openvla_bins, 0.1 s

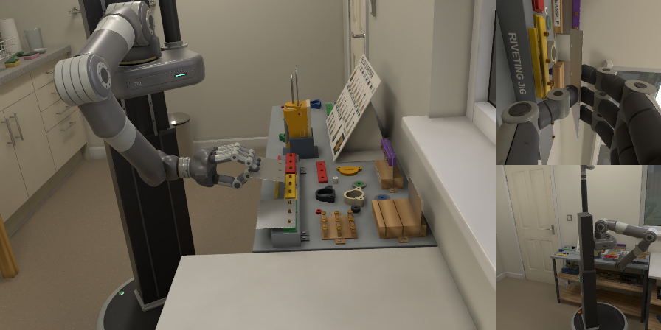R 13 5 1430, 100 -1 -10, -5 -91 -41, 0, tips 0 -10 175, 30 7 177, 0 8 177, -30 9 177. Base. Camera 1457, -10 -91 -39

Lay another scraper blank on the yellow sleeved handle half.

128 134 134 127 130 125 1 128 128 128 128 128 128 128 128 128 128 128 128 128 128 128
